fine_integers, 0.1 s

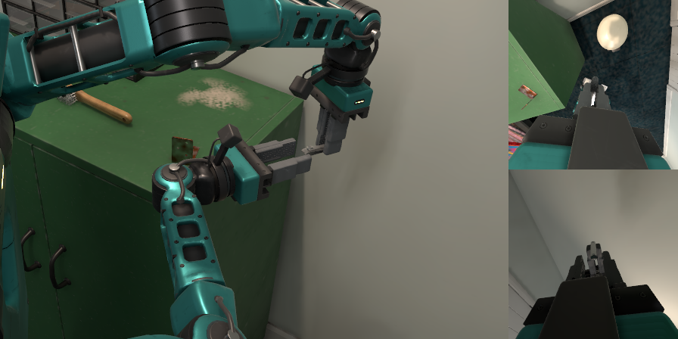R 503 231 140, 97 24 0, -24 97 0, 36. L 565 247 149, 0 1 -100, 24 -97 -1, 12. Camera 189 -490 723, 26 74 -62, 96 -26 9
50350,23120,14034,-1928,15596,1904,3600,56506,24716,14867,-31124,-3756,16,1157

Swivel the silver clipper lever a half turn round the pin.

51620,23563,14034,-1931,15598,1909,3600,56506,24708,14879,-31125,-3752,18,0
